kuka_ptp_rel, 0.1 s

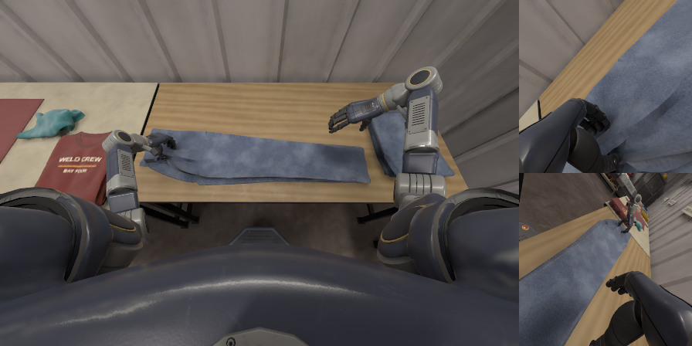R joints 49 53 -41 59 70 -102 -101, 520 -339 993, 15 0 -99, -3 100 -1, 96, tips 15 -12 123, 21 106 124, 4 106 126, -13 107 122, -28 104 102. L joints 61 33 -43 59 50 -61 -54, 512 420 839, -3 1 -100, -94 34 4, 45, tips 15 -15 124, 21 -75 125, 4 -75 125, -12 -74 123, -28 -76 111. Torso joints 699. Base. Head 0 66. Camera 92 -1 1537, 41 0 -91, 0 -100 0

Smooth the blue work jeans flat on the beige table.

R: PTP_REL {A1 -0.04, A2 0.03, A3 0.00, A4 -0.09, A5 0.00, A6 0.02, A7 -0.03}
L: GRIP(73.0)
L: SET_thumb({thumb_x 0.0, thumb_y 2.2, thumb_z 0.1})
L: SET_index({index_x 0.0, index_y -2.5, index_z 0.3})
L: SET_middle({middle_x 0.0, middle_y -5.2, middle_z -0.3})
L: SET_ring({ring_x 0.0, ring_y -2.1, ring_z -0.2})
L: SET_little({little_x 0.5, little_y -2.0, little_z -0.4})
